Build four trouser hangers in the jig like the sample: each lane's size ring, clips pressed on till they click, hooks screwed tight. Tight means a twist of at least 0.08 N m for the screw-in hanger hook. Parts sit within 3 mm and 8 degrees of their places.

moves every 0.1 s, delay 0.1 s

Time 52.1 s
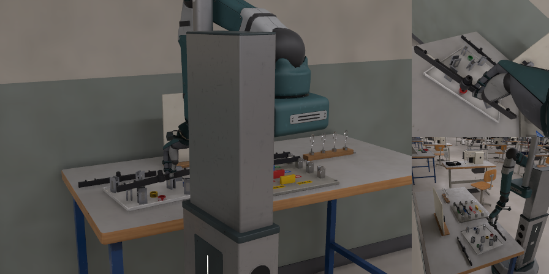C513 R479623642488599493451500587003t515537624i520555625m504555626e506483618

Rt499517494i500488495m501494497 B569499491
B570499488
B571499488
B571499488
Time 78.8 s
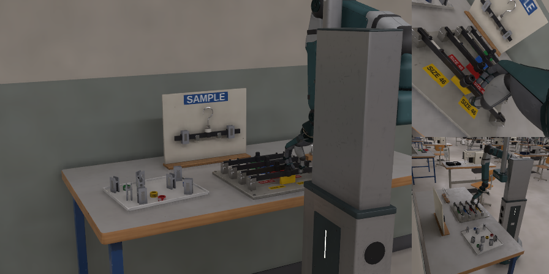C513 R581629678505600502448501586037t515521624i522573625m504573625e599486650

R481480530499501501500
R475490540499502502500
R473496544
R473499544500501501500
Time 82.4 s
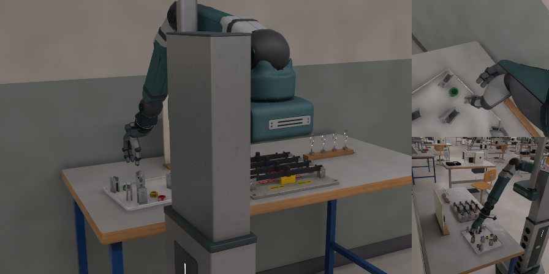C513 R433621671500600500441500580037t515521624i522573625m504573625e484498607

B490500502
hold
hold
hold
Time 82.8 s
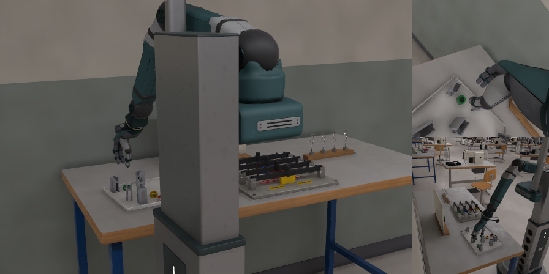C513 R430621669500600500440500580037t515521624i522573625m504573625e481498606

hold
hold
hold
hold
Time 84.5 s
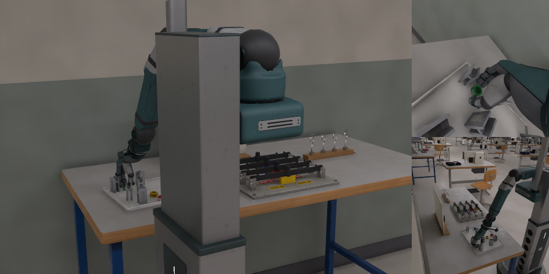C513 R431643668500600500440500580037t515521624i522573625m504573625e480517608

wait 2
Rt500504500i500496500m500496500
hold
Ri500496500m500496500
Rt500503500i500496500m500496500
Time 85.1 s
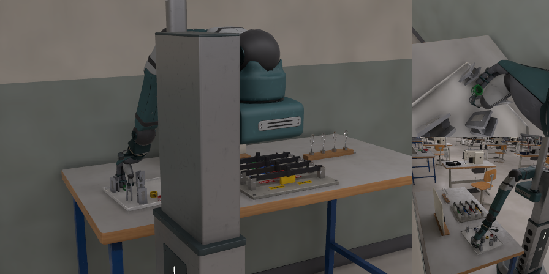C513 R431643668500600500440500580031t515524624i522570625m504569625e480517608

Ri500496500m500496500
Rt500503500i500496500m500496500
Rt500503500i500496500m500496500
Rt500503500i500496500m500496500
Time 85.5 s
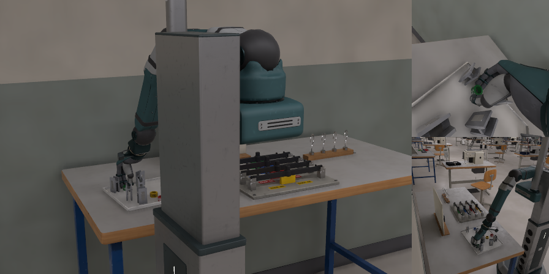C513 R431643668500600500440500580023t515527624i522565625m504564625e480517608

Rt500498500i500496500m500496500
Rt500502500i499499500m501500500
Rt501508498i499497499m500500499
Rt501514497i499495498m500499499
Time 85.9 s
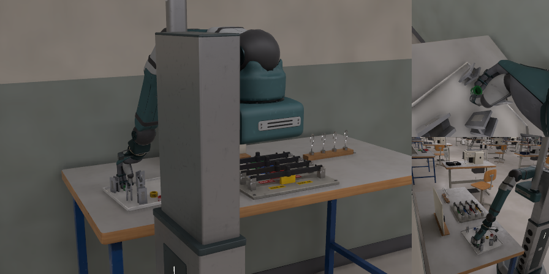C513 R431643668500600500440500580022t515526624i521563625m504562625e480517608

R500495500i500494498m500497499
R500486500t500510498i500493498m500496499
R501474500t500507498i500494498
R503463501
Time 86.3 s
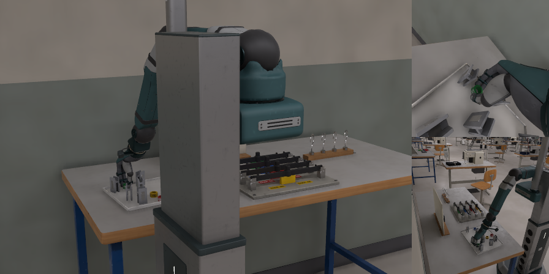C513 R431639668500600500440500580019t515529624i521563625m504563625e480511608

R511460505500502500500t501508498
R524466511499505500500t501510498i499494499
R536477516499507500500t501512497i499493498
R544489520500508500500
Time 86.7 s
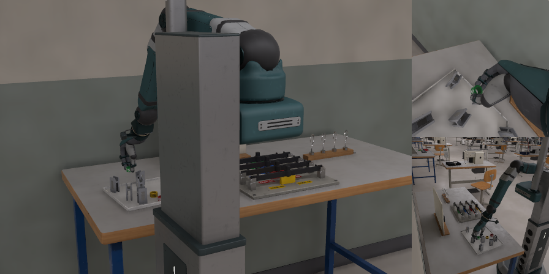C513 R438624671500600500444499583019t515528624i521563625m504562625e486497608

R548497522500509500500
R550500523500510500500
R551500523500510500500
R550500523500510499500
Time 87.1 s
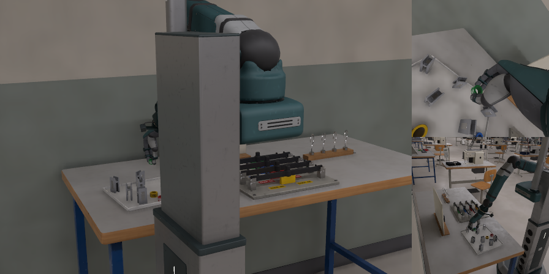C513 R458622680499600500457499590019t515529624i521563625m504562625e496495614

R550500523500510499500t501510497
R551500523500510499500t500508498i500495499m501497499
R551500522500510500500
R551500522500509500500
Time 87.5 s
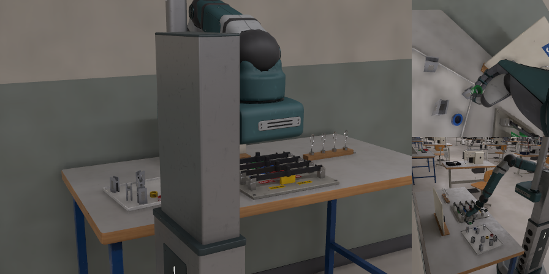C513 R480622689500600500470500596019t515528624i521563625m504562625e508495618

R551500522500509499500t501510498i500494498
R551500523500509500500t501511498i500493498
R551500523500509500500t501512497m500496498
R550500522500509500500i499493498
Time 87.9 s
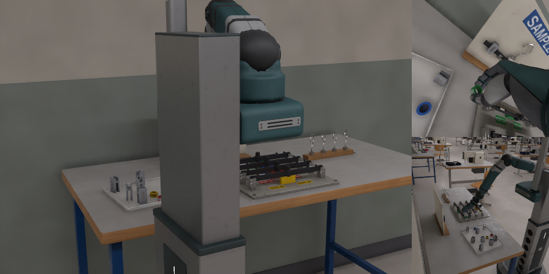C513 R501622699500600500484500599019t515529624i522563625m504563625e519498621

R551499522500509500500
R551499522501509500500
R551500522501508500500
R551500522500508500500
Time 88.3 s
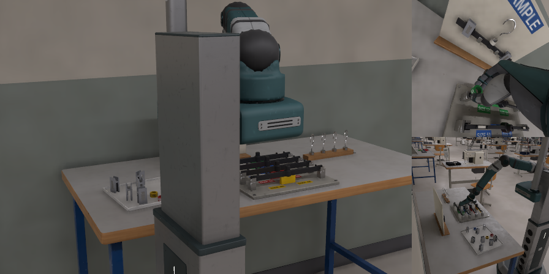C513 R523622708500600500498500600019t515529624i521563625m504563625e530503623

R550500522500508500500
R550499522501508500500
R545499519501507500500
R537500515500505500500
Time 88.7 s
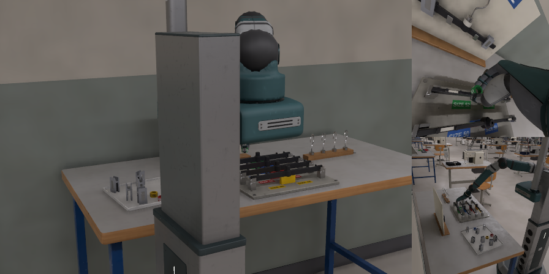C513 R544622717500600500510500599019t515529624i521563625m504563625e540510624

R524500510500503499500
R511500504
R503499501
hold
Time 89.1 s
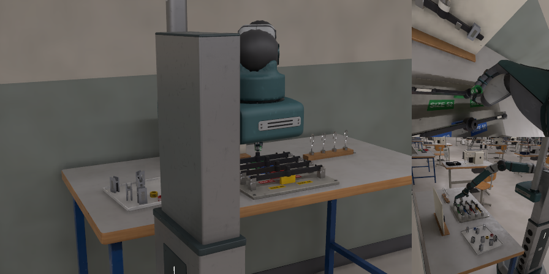C513 R552622721500600500514500599019t515529624i521563625m504563625e543514624

hold
hold
hold
hold
R500501501499503502500
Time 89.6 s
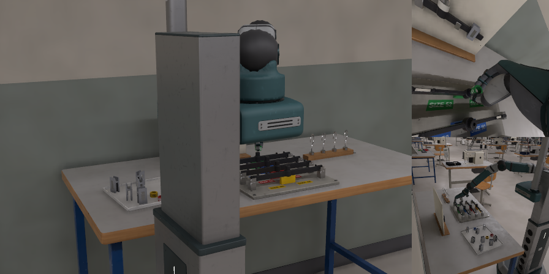C513 R552622721500600500514500599019t515529624i521563625m504563625e543514624

R500504502498505503500
R500508502499503502500
R500511501
R500511500
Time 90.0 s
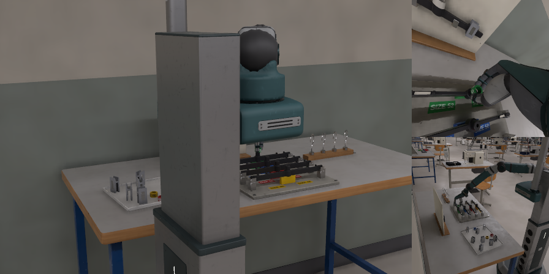C513 R552625722497600498518502598019t515529624i521563625m504563625e543518624

R500512499
R500507500
hold
hold
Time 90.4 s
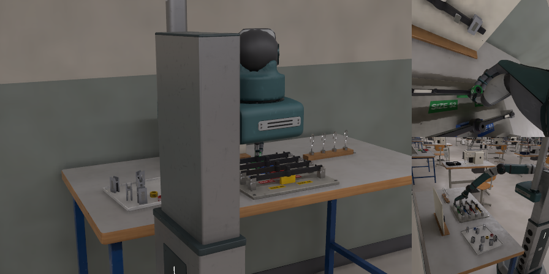C513 R552629721497600498518502598019t515529624i521563625m504563625e543521624

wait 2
Rt501506499i500496499m500498500
Rt500501500i500500501m500499500
Rt500498500i500502500m500502500
Rt500496500i500504500m500504500
